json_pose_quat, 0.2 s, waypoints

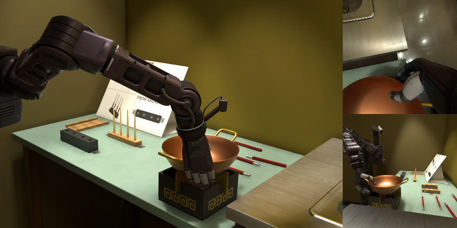R 143 -656 132, 73 12 -67, -57 -43 -70, 37, tips 13 15 104, 18 64 106, 4 63 105, -11 64 102, -23 65 92. Base. Camera -622 -954 502, 85 44 -28, 47 -88 2
{"arm": {"position": [0.143, -0.656, 0.132], "rotation": [0.259, -0.787, 0.466, -0.309], "gripper": 0.037, "thumb": [0.013, 0.015, 0.104], "index": [0.018, 0.064, 0.106], "middle": [0.004, 0.063, 0.105], "ring": [-0.011, 0.064, 0.102], "little": [-0.023, 0.065, 0.092]}, "base": [0.000, 0.000, 0.000]}

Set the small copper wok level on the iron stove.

{"arm": {"position": [0.142, -0.657, 0.135], "rotation": [0.262, -0.786, 0.466, -0.310], "index": [0.017, 0.064, 0.106], "middle": [0.003, 0.063, 0.105], "little": [-0.023, 0.066, 0.091]}}
